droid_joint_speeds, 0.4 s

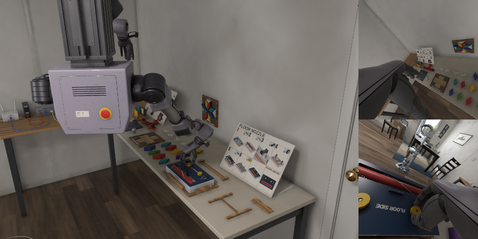R joints 35 20 39 51 -93 -118, 476 -369 68, 0 2 -100, -14 99 2, 20, tips 14 29 124, 22 64 125, 5 64 125, -11 40 61, -27 38 55. L joints 81 -21 66 164 111 -171, 643 -31 668, 0 0 -100, -100 0 0, 96, tips 15 12 123, 26 -105 124, 5 -106 125, -16 -106 122, -40 -102 103. Torso joints 785. Base. Camera -1198 -352 967, 94 2 -35, 1 -100 -2

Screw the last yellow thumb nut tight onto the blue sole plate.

[-0.21, 0.05, 0.34, 0.15, 0.09, 0.37, 0.95, 0.000, -0.016, 0.009, 0.000, 0.006, 0.003, 0.000, 0.008, 0.004, 0.000, 0.003, -0.007, 0.000, 0.002, -0.006, 0.00, 0.00, 0.00, 0.00, 0.00, 0.00, 0.00, 0.000, 0.000, 0.000, 0.000, 0.000, 0.000, 0.000, 0.000, 0.000, 0.000, 0.000, 0.000, 0.000, 0.000, 0.000, 0.000, 0.000, 0.000, 0.000]
